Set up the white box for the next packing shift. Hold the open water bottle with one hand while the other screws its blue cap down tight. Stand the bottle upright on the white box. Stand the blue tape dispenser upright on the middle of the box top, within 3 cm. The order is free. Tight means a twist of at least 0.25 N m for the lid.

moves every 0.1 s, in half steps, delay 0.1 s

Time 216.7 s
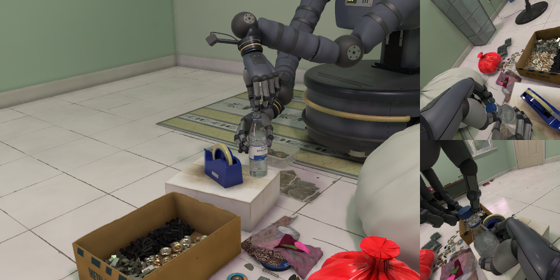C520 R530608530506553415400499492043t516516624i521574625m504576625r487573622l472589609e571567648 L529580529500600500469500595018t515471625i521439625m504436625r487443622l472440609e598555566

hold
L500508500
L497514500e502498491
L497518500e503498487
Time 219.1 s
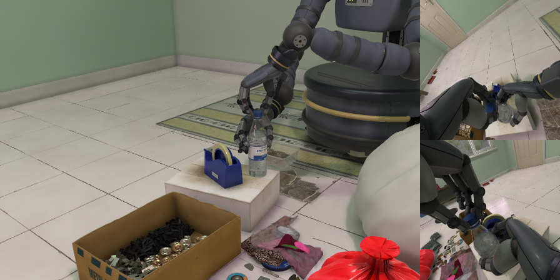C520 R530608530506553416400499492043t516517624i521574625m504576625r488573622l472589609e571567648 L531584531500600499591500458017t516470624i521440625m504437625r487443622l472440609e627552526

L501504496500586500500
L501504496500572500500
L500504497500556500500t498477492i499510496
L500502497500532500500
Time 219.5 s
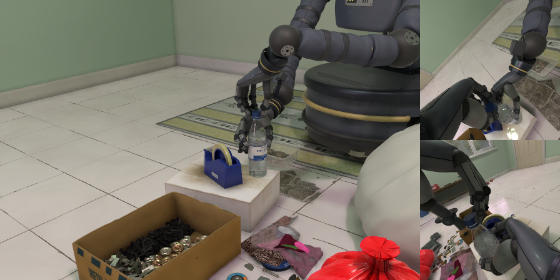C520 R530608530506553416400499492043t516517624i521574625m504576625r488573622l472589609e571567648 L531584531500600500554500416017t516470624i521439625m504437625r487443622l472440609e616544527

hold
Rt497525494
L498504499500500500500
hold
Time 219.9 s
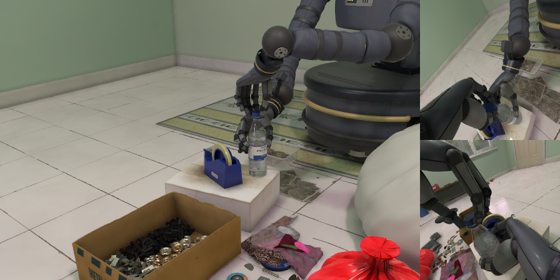C520 R530608530506553416400499492043t515517624i521574625m504576625r488573622l472589609e571567648 L531584530500600500546500411017t515470624i520439624m504437625r487443622l472440609e614543527

hold
hold
hold
hold
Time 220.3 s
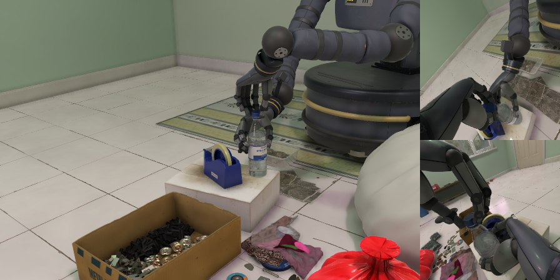C520 R530608530506553416400499492043t515517624i521574625m504576625r488573622l472589609e571567648 L531584530499600500546500411017t515470624i520439624m504437625r487443622l472440609e614543527

hold
hold
hold
hold
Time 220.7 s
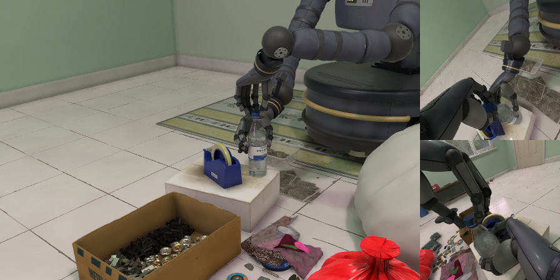C520 R530608530506553416400499492043t515517624i521574625m504576625r488573622l472589609e571567648 L531584530499600500546500411017t515470624i520439624m504437625r487443622l472440609e614543527

hold
hold
hold
hold
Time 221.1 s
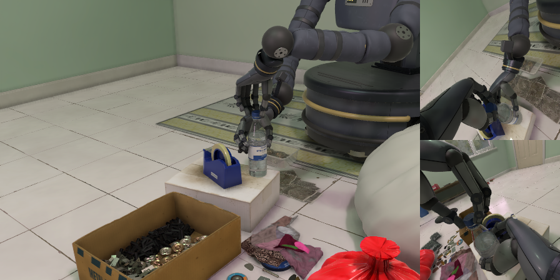C520 R530608530506553416400499492043t515517624i521574625m504576625r488573622l472589609e571567648 L531584530499600500546500411017t515470624i520439624m504437625r487443622l472440609e614543527

hold
hold
hold
Lt499487496i500505498m501507497
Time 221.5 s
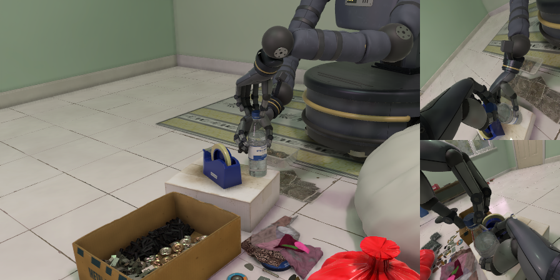C520 R530608530506553416400499492043t515517624i521574625m504576625r488573622l472589609e571567648 L531584530499600500546500411017t515470624i520439624m504437625r487443622l472440609e614543527

Lt500499500i500501500m500501500
Lt500501500i500499500m500499500r500498500l500498500
Lt500502500i500498500m500498500r500497500l500497500
Lt500503500i500497500m500496500r500495500l500495500
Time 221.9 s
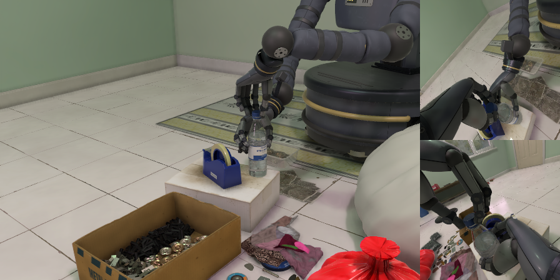C520 R530608530506553416400499492043t515517624i521574625m504576625r488573622l472589609e571567648 L531584530499600500546500411021t516472624i521438625m504435625r487442622l472439609e614543527

Lt499506500i500493500m500494500r500491500l500492500
Li500492500m500494500r500490500l500491500
Lt500503500i500493500m500497500r500491500l500492500
Li500498501r500495500
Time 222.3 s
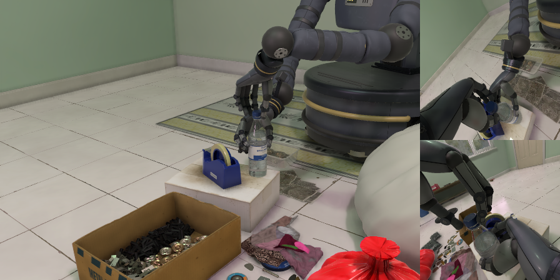C520 R530608530506553416400499492043t515517624i521573625m504576625r488573622l472589609e571567648 L531585530499600500546500411033t515477624i521430625m504429625r487432622l472430609e614543527

Lm500501500
L498502499500490500500t500501500i500500501m500499500r500498500l500498500
L497502497500468500500i500499500m500499500
L497504497498440499500
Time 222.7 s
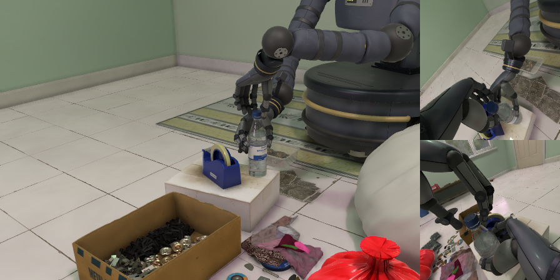C520 R530608530506553416400499492043t515517624i521574625m504576625r488573622l472589609e571567648 L531584530499600500551500414034t515478624i521429626m504428625r487428622l472426609e617545527

L498504499498414499500
L500504500500398500500
L499504502502392501500
Rt499525495r501495499 L497502503502390501500e530540520
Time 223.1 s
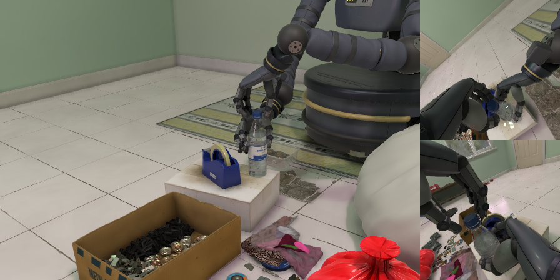C520 R530608530506553416400499492043t515517624i521574625m504576625r488573622l472589609e571567648 L531585530501600499593499463036t515478624i521428626m504428625r487427622l472426609e630554526

L497502503500388500500
L497502500500386500500
L497502500498386499500
L497504500498386499500
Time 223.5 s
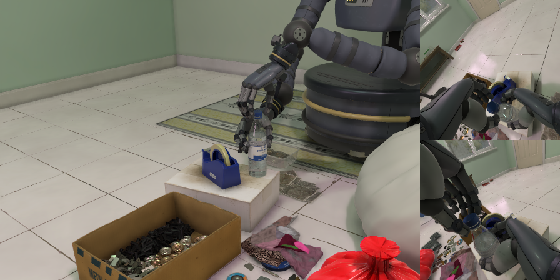C520 R530608530506553416400499492043t515516624i521573625m504576625r488573622l472589609e571567648 L530584530500600500590500543036t515478624i521428626m504428625r487427622l472426609e628562535

L497504500498386499500
L499504502498386499500
L499504502500384497500
L499502502500390497500t500498500i500502500r500503500l500502500
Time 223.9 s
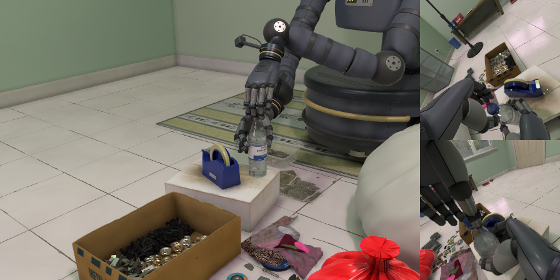C520 R530608530506553416400499492043t515516624i521573625m504576625r488573622l472589609e571567648 L530585530499600500528500596036t515478624i521428626m504428625r487427622l472426609e612561550

L500502503500412497500t500491498i500505499m500502499
L499502504500438497500t500495500i500506500m500505500r500505500l500504500e448458522
L500504503500468497500t500491500i500505500m500511500r500505500l500510500
L500502500t500504501i500504501m500510501r500505500l500505500
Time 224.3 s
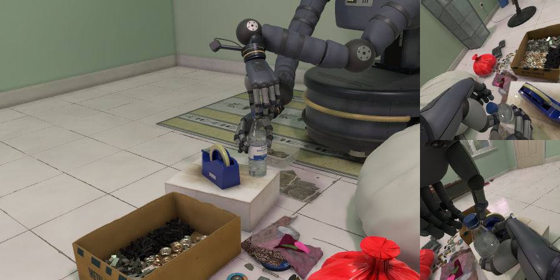C520 R530608530506553415400499492043t515516624i521574625m504576625r488573622l472589609e571567648 L529584530500600500470500595026t515473624i521433625m504431625r487431622l472429610e601554557

Li500505500m500505500r500505500l500506500
Rt500525494 Lt500497499i500502499m500501499r500507500l500505500
Lt502478494i500509497m500505497
Lt504463486i499516494m500509496
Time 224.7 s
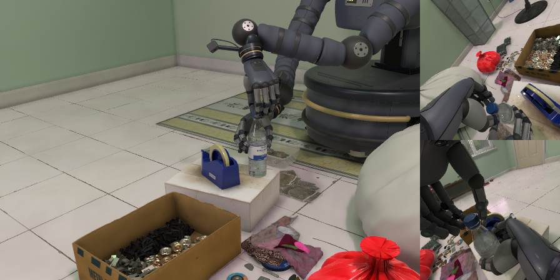C520 R530608530506553416400499492043t515516624i521574625m504576625r488573622l472589609e571567648 L530584530500600500469500595022t515474624i521437625m504436625r487438622l472437610e601554557

Lt504465485i499517493m500511495
L500502500500504500500t503472489i499516494m501511496r500501500
L500502500500520500500t501474490
L501502498500544500500
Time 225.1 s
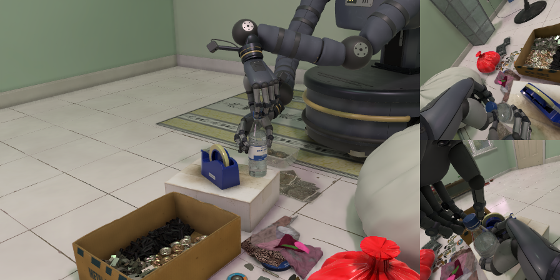C520 R530608530506553416400499492043t515516624i521573625m505576625r488573622l472589609e571567648 L529585530500600500472500596017t517469624i521437625m503435625r487441622l472439610e602555556

L501502498500568500500t501473489
L500504500500584500500t501470488i499517494m501512495e564528447
L500504500502590501500t501470487m501513495
L503504500503592500500t501469486i499518493
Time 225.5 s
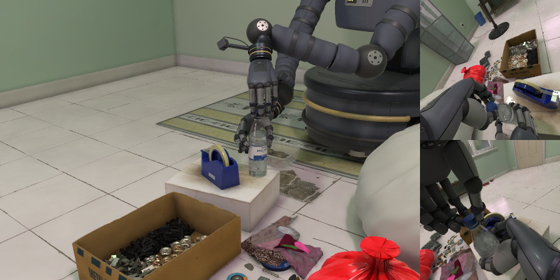C520 R530608530506553416400499492043t515516624i521574625m505576625r488573622l472589609e571567648 L529585530501600500524500597017t516469624i521438625m504436626r487441622l472439610e614561547

L503504500500592500500t501469487
L501504498500592500500t501470487
L503504497502592501500
L503504497502592501500i499516494e545478441
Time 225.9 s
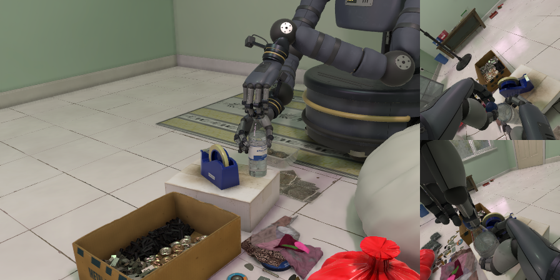C520 R530608530506553416400499492043t516517624i521574625m505576625r488573622l472589609e571567648 L530585531501600499579500561017t516469624i521438625m504436626r487441622l472439610e627562535

L503504497502592501500t500471488
L501504496502586501500
L501502496502570501500t498472489m501511495
L500502497502558501500
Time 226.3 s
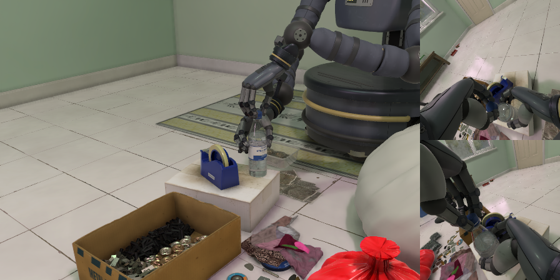C520 R530608530506553416400499492043t516517624i521574625m505576625r488573621l472589609e571567648 L530585530500600499600500501017t520469624i521437625m504437625r487441622l472439610e632556526

L501504498500552500500t494474489
L501502498500552500500t493474489
L500502497501552498500t492474489
L500502497503544500500t492472488i500518493
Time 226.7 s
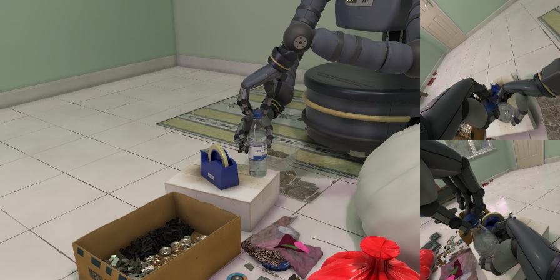C520 R530608530506553416400499492043t516516624i521574625m505575625r488573621l472589609e572567648 L531585530500600499593500463016t521468624i521437625m504437625r487441622l472439610e629552524

L498502499502526501500t490472488i500519493
Lt488472488
Lt487473488
hold
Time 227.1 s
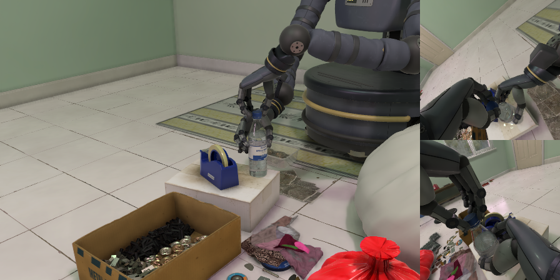C520 R530608530505553416400498493043t517516624i521573625m504575625r488572621l472589609e572567648 L530585530499600500586500450015t523467623i522436625m504438625r487441622l472439610e627551524

Rt496525495i500488498r500497499 Lt485474488i499519493
hold
L500502500500504500500
L501502498500510500500t484474488i498518493
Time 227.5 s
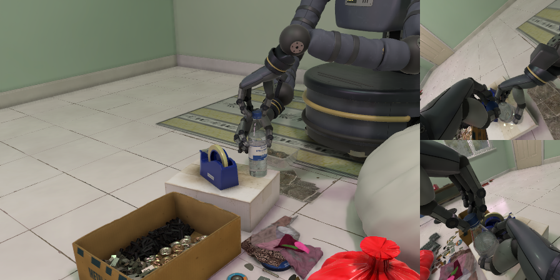C520 R530608530505553416400499493043t517516625i521574625m504575625r488572621l472589609e572567648 L530585530499600500587500450015t523467623i522437625m504438625r487441622l472439610e627551524

L501502498500518500500
Rt495526494m500493499 L500502500500516500500
hold
Li500520493m501510496
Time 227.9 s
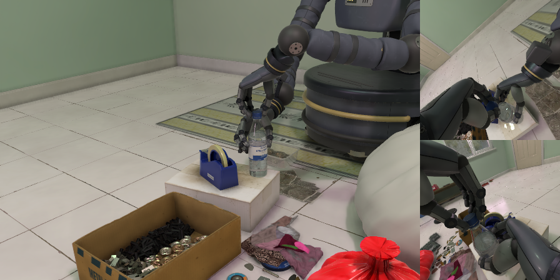C520 R530608530505553416400499493043t517516625i521574625m504575625r488572621l472589609e572567648 L530585530499600500582500443015t523467623i520436625m504438625r487441622l472439610e626550524

L500502500500504500500
hold
hold
Rt494525494r500498500
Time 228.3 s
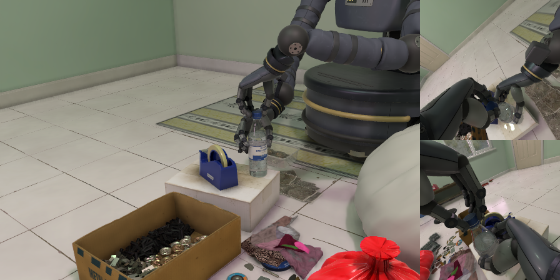C520 R530608530505553416400499493043t517516625i521574625m504575625r488572621l472589609e572567648 L530585530499600500582500443015t523467623i521436625m503438625r487441622l472439610e626550524

Lt484476489i500518493
hold
hold
Li499516494
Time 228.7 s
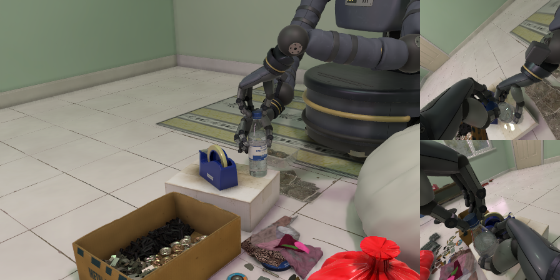C520 R530608530505553416400499493043t517516625i521574625m504575625r488572621l472589609e572567648 L530585530499600500582500443014t523467623i522437625m503438625r487441622l472439610e626550524

Rt493525493
Lt484476489
hold
hold
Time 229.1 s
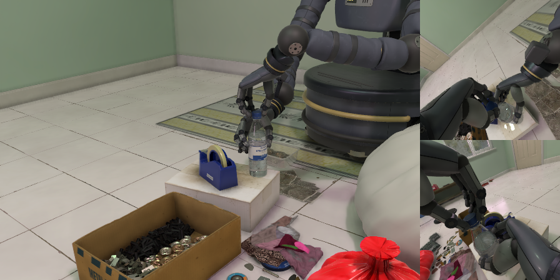C520 R530608530505553416400499493043t516516625i521574625m504576625r488572621l472589609e572567648 L531585530499600500582500442014t522467623i522437625m503438625r487441622l472439610e626550524

hold
hold
hold
hold
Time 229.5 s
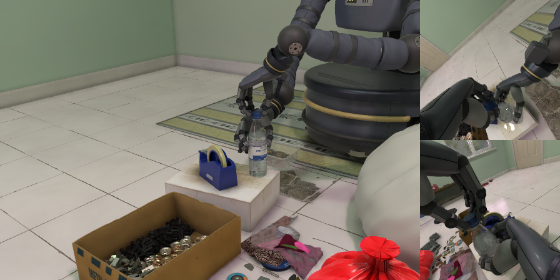C520 R530608530505553416400499493043t516517624i521574625m504576625r488573621l472589609e572567648 L530585530499600500582500443014t522467623i522437625m503438625r487441622l472439610e626550524

hold
hold
Rt492525494
hold
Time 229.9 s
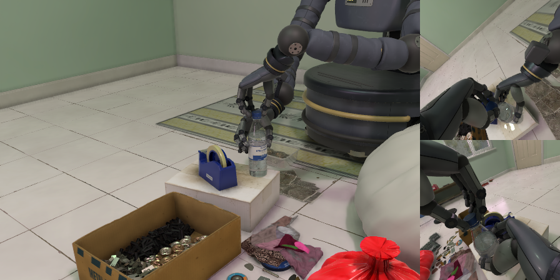C520 R530608530505553416400499493043t516517624i521574625m504576625r488573621l472589609e572567648 L530585530499600500582500443014t522466623i522437625m503438625r487441622l472439610e626550524

hold
hold
hold
Li498514495
